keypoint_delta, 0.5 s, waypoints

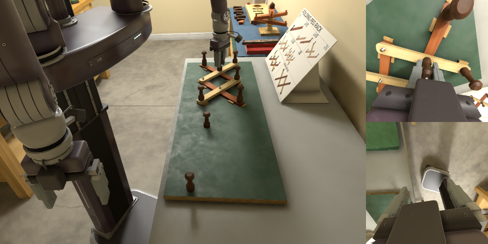R -230 405 303, 0 100 0, -100 0 -4, 94. L 139 550 1147, 0 100 0, 67 0 74, 25. Base. Camera 633, -4 61 79, 100 7 0

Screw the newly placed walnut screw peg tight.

R500500500500500500500500500 L501501499487499460510499541
